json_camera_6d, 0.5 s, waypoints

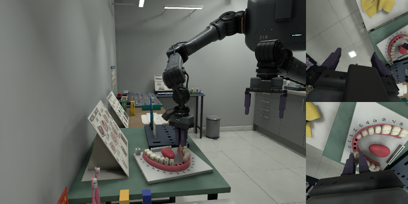R 122 175 878, 2 98 19, -75 -11 65, 15. L 387 37 713, 1 98 18, -86 -8 50, 94. Base. Camera 467, -1 -98 -18
{"right": {"position": [0.122, 0.175, 0.878], "rotation": [-0.660, 0.156, -0.735, -0.751, -0.110, 0.651], "gripper": 0.015}, "left": {"position": [0.387, 0.037, 0.713], "rotation": [-0.508, 0.159, -0.847, -0.862, -0.084, 0.501], "gripper": 0.094}, "base": [0.000, 0.000, 0.000]}

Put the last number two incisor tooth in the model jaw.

{"right": {"position": [0.127, 0.224, 0.878], "rotation": [-0.683, 0.149, -0.715, -0.730, -0.119, 0.672], "gripper": 0.000}, "left": {"position": [0.387, 0.037, 0.713], "rotation": [-0.508, 0.160, -0.847, -0.862, -0.085, 0.500], "gripper": 0.094}, "base": [0.000, 0.000, 0.000]}
